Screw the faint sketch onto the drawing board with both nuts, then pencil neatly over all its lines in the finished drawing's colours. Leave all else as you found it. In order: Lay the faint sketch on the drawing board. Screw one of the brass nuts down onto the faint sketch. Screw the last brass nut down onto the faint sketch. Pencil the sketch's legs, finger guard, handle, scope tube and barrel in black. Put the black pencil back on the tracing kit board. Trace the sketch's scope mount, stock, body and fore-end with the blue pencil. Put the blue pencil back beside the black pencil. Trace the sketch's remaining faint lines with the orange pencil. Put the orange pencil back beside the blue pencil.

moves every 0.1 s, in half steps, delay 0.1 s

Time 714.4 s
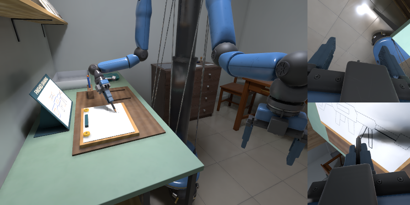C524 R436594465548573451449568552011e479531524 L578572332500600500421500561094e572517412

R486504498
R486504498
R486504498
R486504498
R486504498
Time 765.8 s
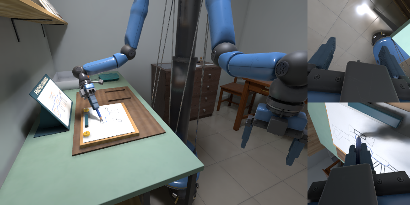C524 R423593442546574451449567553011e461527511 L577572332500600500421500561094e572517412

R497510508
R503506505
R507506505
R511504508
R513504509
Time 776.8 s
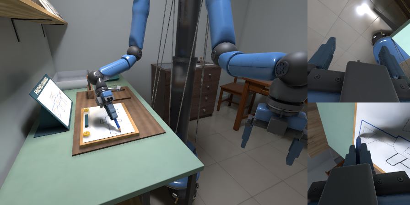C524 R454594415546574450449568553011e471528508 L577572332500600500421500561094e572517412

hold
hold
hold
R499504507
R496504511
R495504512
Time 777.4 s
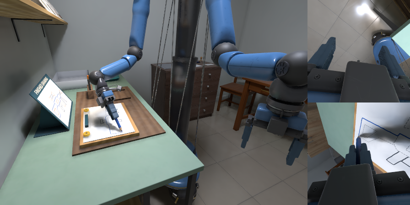C524 R454594416547573450449568553011e471528508 L578572332500600500421500561094e572517412

R495504512
R496504513
R496504513
R496504513
R496504513
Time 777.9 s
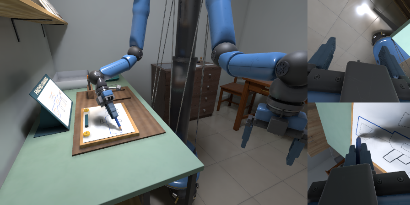C524 R453594419547573451449568553011e472529509 L578572332500600500421500561094e572517412

R496504513
R496504513
R495504512
R495504512
R496504513
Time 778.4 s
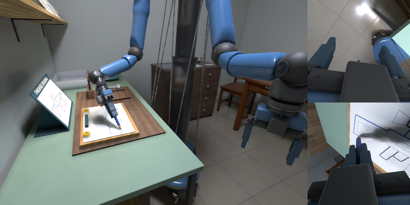C524 R452594421547573450449568553011e472529511 L578572332500600500421500561094e572517412

R497504513
R497504513
R496504513
R495504512
R496504511
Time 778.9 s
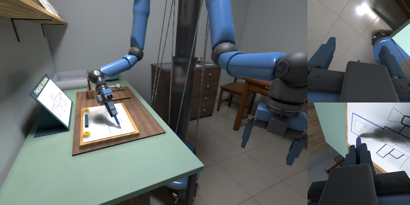C524 R451594424547573451449568553011e472529512 L578572332500600500421500561094e572517412

R493504508
R489504505
R488504504
R488504504
R487504505
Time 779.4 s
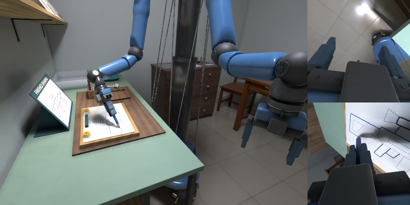C524 R450594424547573451449568553011e472529512 L578572332500600500421500561094e572517412

R485504505
R487504505
R487504505
R487504505
R488504506
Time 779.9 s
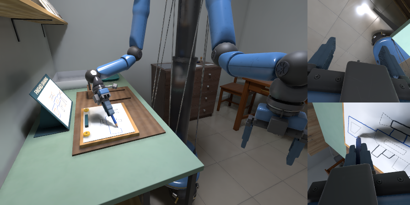C524 R447594425547573451449568553011e470529511 L578572332500600500421500561094e572517412

R488504506
R488504506
R487504505
R487504505
R487504505
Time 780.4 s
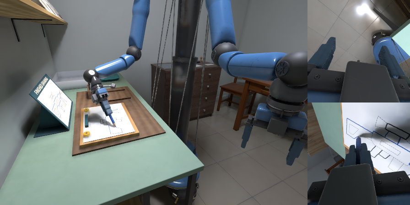C524 R444594426547573451449568553011e469528510 L578572332500600500421500561094e572517412

R488504506
R488504506
R489504505
R492504506
R494504510
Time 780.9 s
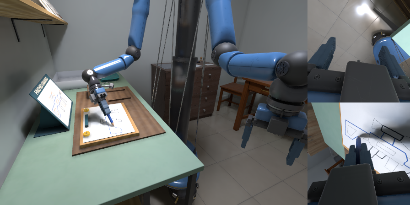C524 R442594427547573451449568553011e468528510 L578572332500600500421500561094e572517412

R495504512
R496504513
R496504513
R496504513
R496504513
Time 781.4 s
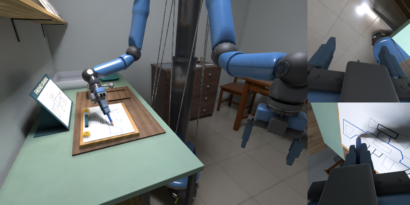C524 R441594430547573450449568553011e469529511 L578572332500600500421500561094e572517412

R496504513
R495504512
R495504512
R496504513
R496504513
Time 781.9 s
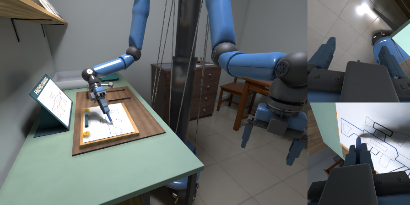C524 R439594432547573450449568553011e469529513 L578572332500600500421500561094e572517412

R496504513
R495504512
R495504512
R495504512
R495504512
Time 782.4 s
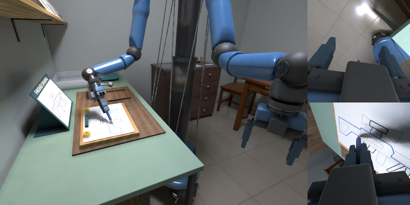C524 R438594434547573450449568553011e469529513 L578572332500600500421500561094e572517412

R494504510
R495504503
R495504496
R495504494
R494504492
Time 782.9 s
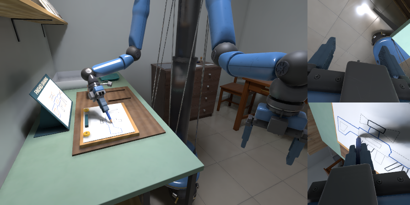C524 R438594435547573451449568553011e468529513 L578572332500600500421500561094e572517412

R493504495
R492504497
R489504496
R487504497
R487504497
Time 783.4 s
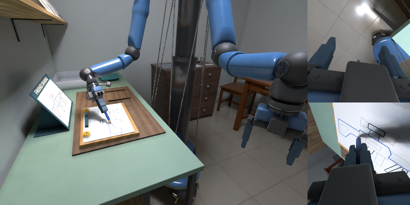C524 R436594434548573451449568553011e466528511 L578572332500600500421500561094e572517412

R487504497
R488504495
R489504496
R489504496
R489504496
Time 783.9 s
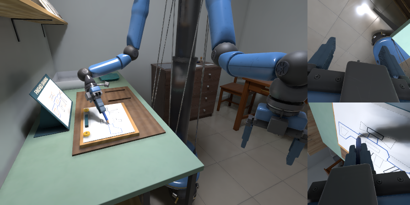C524 R434594433548573451449568553011e464527510 L578572332500600500421500561094e572517412

hold
hold
hold
R497498499
R499492498
R509492504
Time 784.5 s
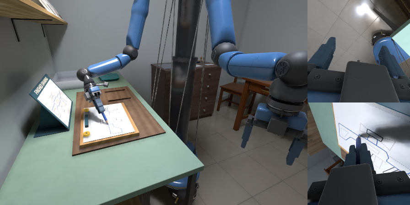C524 R433594432546574451449567553011e465528510 L578572332500600500421500561094e572517412

R519496511
R525500514
R523500515
R513506512
R504510507
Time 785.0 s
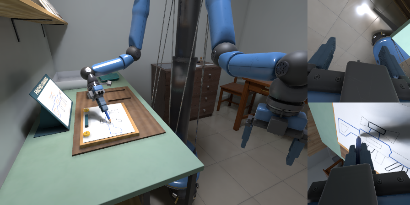C524 R438593435546574452448567554011e470529514 L578572332500600500421500561094e572517412

R500508504
R502506508
R503504510
R504504512
R504504512
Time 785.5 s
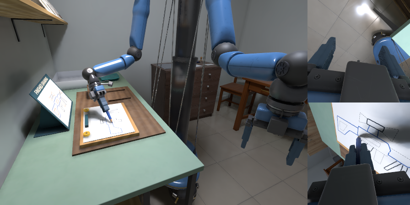C524 R438594436546573450449568553011e470529515 L578572332500600500421500561094e572517412

R504504512
R503504510
R503504510
R500504509
R496504511
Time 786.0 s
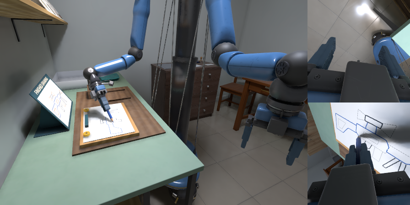C524 R439594438546573450449568553011e471530516 L578572332500600500421500561094e572517412

R495504512
R495504512
R496504511
R496504511
R496504513
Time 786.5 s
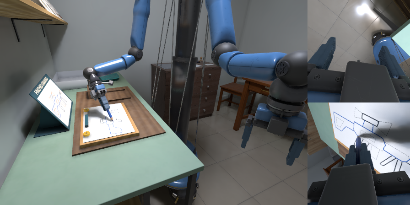C524 R438594441547573450449568553011e471530516 L578572332500600500421500561094e572517412

R496504513
R497504513
R496504511
R495504512
R496504513
